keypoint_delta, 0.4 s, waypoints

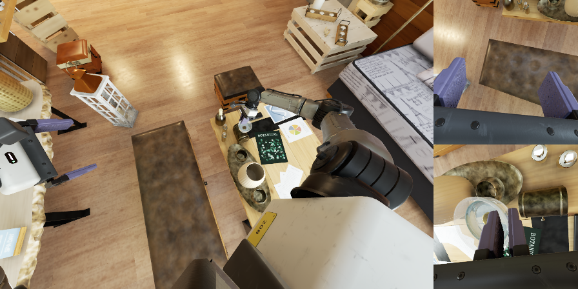R 156 741 437, -25 90 -35, -28 27 92, 11. L -304 291 106, 38 73 57, 40 42 -81, 94. Camera 1030, 0 93 36, 100 0 0

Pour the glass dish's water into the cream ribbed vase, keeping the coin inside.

R493505410526501498522496474 L500500500500500500500500500
